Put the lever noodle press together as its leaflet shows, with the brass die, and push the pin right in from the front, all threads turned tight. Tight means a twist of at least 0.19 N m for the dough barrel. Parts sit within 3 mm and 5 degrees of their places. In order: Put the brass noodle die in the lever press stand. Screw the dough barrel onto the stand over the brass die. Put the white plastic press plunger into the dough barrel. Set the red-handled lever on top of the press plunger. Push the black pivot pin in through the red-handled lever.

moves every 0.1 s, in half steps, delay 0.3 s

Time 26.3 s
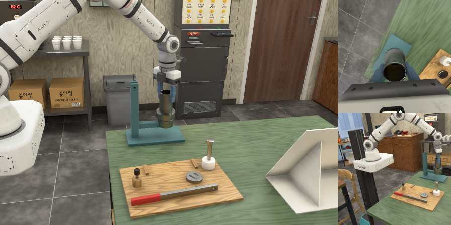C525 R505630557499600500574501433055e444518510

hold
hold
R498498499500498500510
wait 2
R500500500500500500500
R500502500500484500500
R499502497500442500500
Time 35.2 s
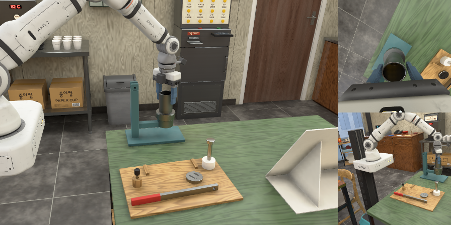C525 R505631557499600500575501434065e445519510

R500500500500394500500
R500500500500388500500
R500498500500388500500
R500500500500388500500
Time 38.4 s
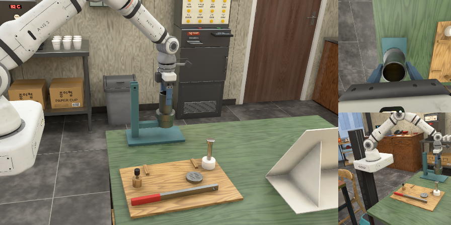C525 R504631557500600500538500407065e445519511

hold
R500500500500500500460
R500500500500500500460
R500500500500500500460
R500500500500500500460
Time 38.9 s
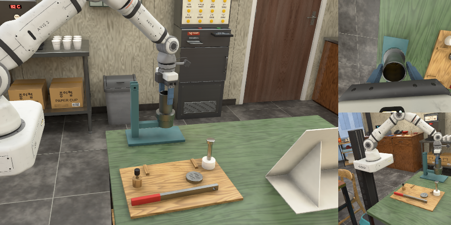C525 R504631557500600500545500411065e445519511

R501500498500500500490
R501498498500500500490
R501500498500516500490
R501500498500556500500
R501500498500594500500
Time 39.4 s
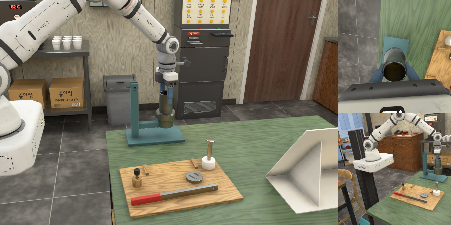C525 R504631557500600500545500411055e445519511

R501500498500612500500
R501500498500614500500
R501500498500614500500
R502500496500614500500
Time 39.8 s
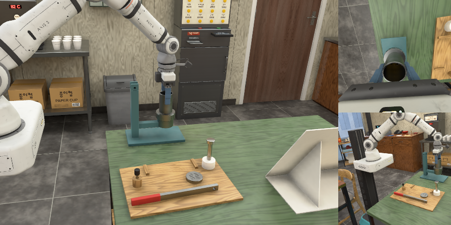C525 R504631557499600500513500401055e445519511

R502500496500614500500
R500500496500614500500
R500500496498614499500
R500500496498614499500
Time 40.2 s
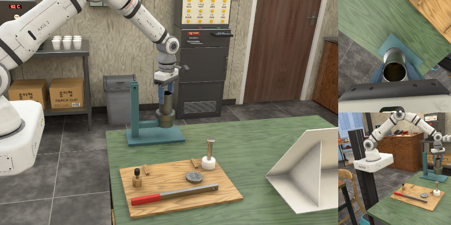C525 R504631557499600500439500421055e445519511

R500500496500614500500
R500500496500614500500
R498500495500614500500
R498500495500614500500
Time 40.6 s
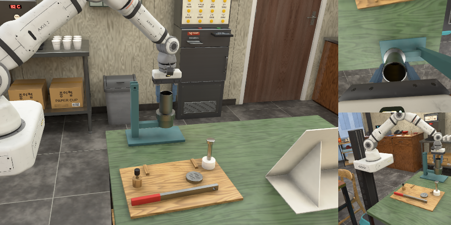C525 R505631557500600500401500488055e445519511

R497500496500614500500
R497500496500614500500
R497500496500614500500
R497500496500614500500
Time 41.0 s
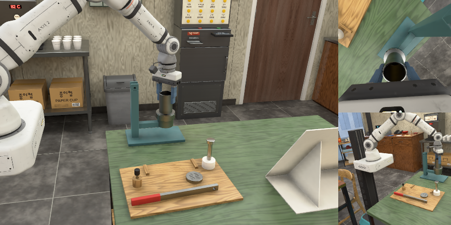C525 R505631557500600500421499562055e445519511

R497500496500614500500
R497500496500614500500
R496500498500612500500
R496500498500612500500
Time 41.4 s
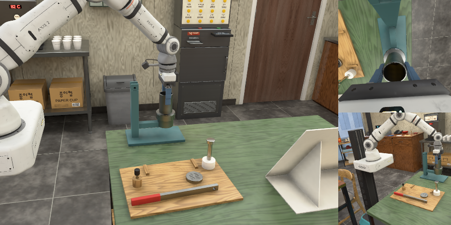C525 R505632557500600500488500599055e445519511

R496500498500614500500
R496500498500614500500
R498500499500614500500
R498500499500614500500
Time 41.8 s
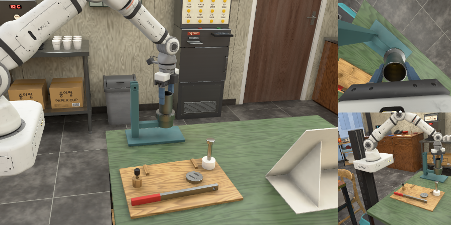C525 R505632557500600500561500579055e445519511

R498500499500614500500
R498500499500612500500
R498500499500612500500
R498500499500596500500
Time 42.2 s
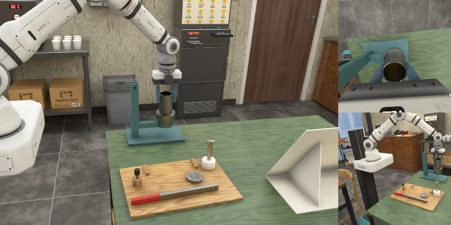C525 R505632557500600500599500511055e445519511

R500500500500556500500
hold
hold
hold
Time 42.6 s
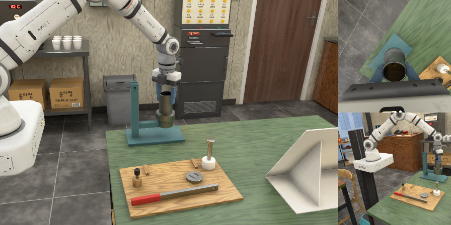C525 R504632557500600500580501440055e445519511

hold
R501500498500500500510
hold
hold
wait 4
